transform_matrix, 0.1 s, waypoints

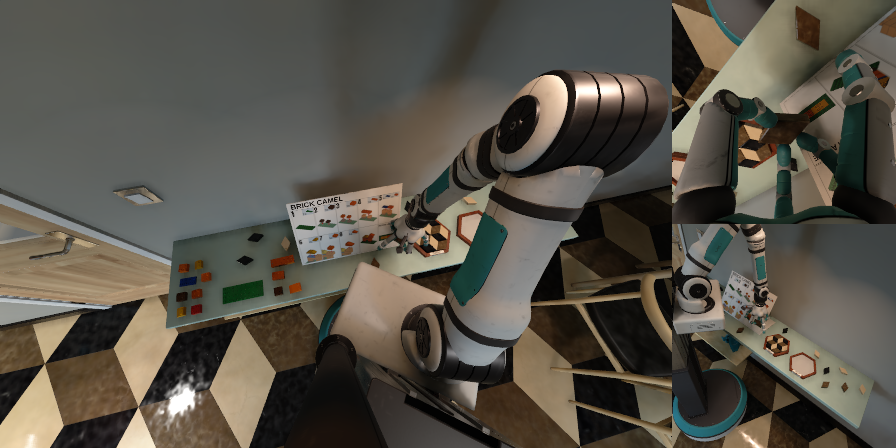R 381 102 123, 0 1 -100, 87 49 0, 32, tips 0 -26 133, 89 -29 145, 14 19 133, -14 19 132, -89 -29 145. Base. Camera -3 212 937, 38 16 -91, 40 -92 0
matrix: -0.488 0.873 -0.005 0.381 0.873 0.488 0.008 0.102 0.009 0.000 -1.000 0.123; gripper: 0.032; thumb: 0.000 -0.026 0.133; index: 0.089 -0.029 0.145; middle: 0.014 0.019 0.133; ring: -0.014 0.019 0.132; little: -0.089 -0.029 0.145
base: 0.000 0.000 0.000

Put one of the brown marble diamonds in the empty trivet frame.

matrix: -0.486 0.874 -0.005 0.429 0.874 0.486 -0.001 0.027 0.001 -0.005 -1.000 0.106; gripper: 0.018; thumb: 0.000 -0.013 0.124; middle: 0.007 0.010 0.125; ring: -0.007 0.010 0.126; little: -0.090 -0.029 0.145
